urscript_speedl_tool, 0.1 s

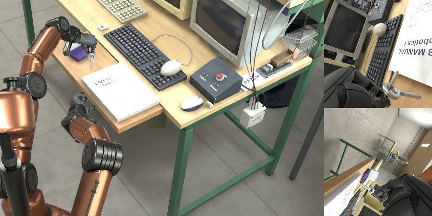R -175 1292 1299, 57 42 71, -77 -5 64, 35, tips 13 6 105, 13 72 105, 5 37 62, -8 34 55. L -198 1302 1602, 4 96 28, -95 12 -28, 0, tips 12 -34 105, 14 -43 105, 5 -38 53, -8 -36 47. Camera 1399, 5 71 70, 100 -8 0

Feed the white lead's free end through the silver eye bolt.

speedl(in_tool([0.000, 0.000, 0.000, 0.00, 0.00, 0.00]), a=5) # right
rq_move(143) # right
set_thumb([0.000, 0.000, 0.000]) # right
set_index([0.000, 0.000, 0.000]) # right
set_middle([0.000, 0.000, 0.000]) # right
set_ring([0.000, 0.000, 0.000]) # right
speedl(in_tool([-0.034, 0.060, 0.039, 0.04, 0.01, -0.13]), a=5) # left
rq_move(255) # left
set_thumb([0.000, 0.000, 0.000]) # left
set_index([0.000, 0.000, 0.000]) # left
set_middle([0.000, 0.000, 0.000]) # left
set_ring([0.000, 0.000, 0.000]) # left
